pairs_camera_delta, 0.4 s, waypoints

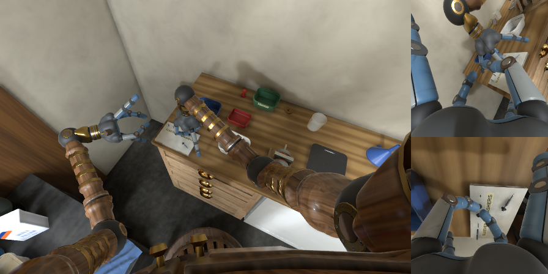R -83 -18 1041, 0 52 85, -93 32 -20, 6, tips 0 -13 164, 134 0 167, 0 13 164, -134 0 167. L -267 -70 878, 90 -26 35, 41 78 -48, 24, tips 0 22 179, 146 0 158, 0 -21 179, -146 0 158. Base. Head -13 58. Camera 910, 0 -52 -85

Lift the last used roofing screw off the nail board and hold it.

R: position x=-21 y=+9 z=-42 rotation rx=+2.2 ry=-9.6 rz=-13.5 grip=+17 thumb thumb_x=+0 thumb_y=-8 thumb_z=-1 index index_x=+10 index_y=+0 index_z=-8 middle middle_x=+0 middle_y=+8 middle_z=+0 ring ring_x=-10 ring_y=+0 ring_z=-8 | L: position x=-33 y=+8 z=-4 rotation rx=+0.0 ry=-1.1 rz=-2.0 grip=-1 thumb thumb_x=+0 thumb_y=+0 thumb_z=+0 index index_x=+0 index_y=+0 index_z=+0 middle middle_x=+0 middle_y=+0 middle_z=+0 ring ring_x=+0 ring_y=+0 ring_z=+0 | head pan=+0.1 tilt=-0.1
